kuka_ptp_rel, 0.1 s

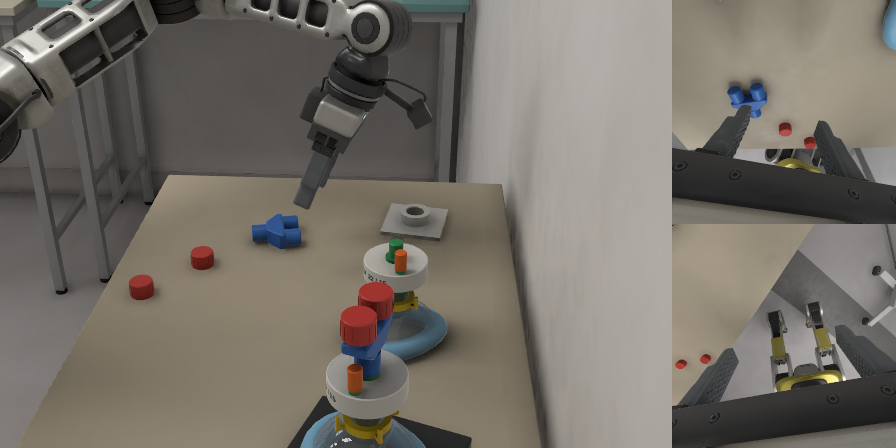R joints 139 9 -97 82 -42 98 -107, 341 19 275, 0 0 -100, 0 -100 0, 110. L joints -1 112 -9 79 129 -102 20, 301 518 104, -22 -31 -92, 55 -82 15, 72. Torso joints 304. Base. Camera 1017 -137 604, -62 60 -50, 70 71 -1

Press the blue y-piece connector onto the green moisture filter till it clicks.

R: PTP_REL {A1 0.00, A2 0.03, A3 0.00, A4 0.05, A5 0.00, A6 -0.02, A7 0.01}
L: PTP_REL {A1 3.88, A2 0.37, A3 -7.32, A4 0.75, A5 0.95, A6 0.84, A7 3.11}
L: GRIP(79.6)
